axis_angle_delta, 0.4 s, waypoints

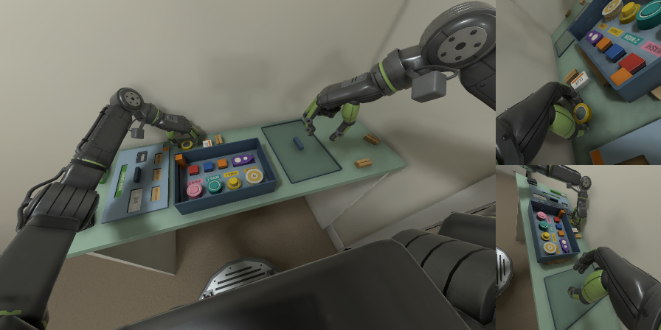R 342 -278 1001, 0 -1 -100, 70 71 -1, 35, tips 15 22 125, 24 72 125, 7 72 125, -10 40 66, -21 39 59. L 598 85 815, 10 0 -99, -1 100 0, 40, tips 15 -20 124, 24 -75 125, 6 -74 125, -10 -40 66, -22 -39 59. Base. Head -15 52. Camera 94 -22 1266, 60 -16 -79, -27 -96 0

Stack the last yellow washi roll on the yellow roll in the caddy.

right position: 0.0 0.0 0.0; gripper: 3.6; thumb: 0.0 0.0 0.0; index: 0.0 0.0 0.0; middle: 0.0 0.0 0.0; ring: 0.0 0.0 0.0; little: 0.0 0.0 0.0
left position: 0.0 0.2 -0.3; rotation: 0.92 0.32 0.21 0.3; gripper: 4.0; thumb: 0.0 0.1 0.0; index: -0.1 0.5 0.0; middle: 0.0 -0.1 0.0; ring: 0.0 0.0 0.0; little: 0.0 0.0 -0.1
base: 0.0 0.1 0.0
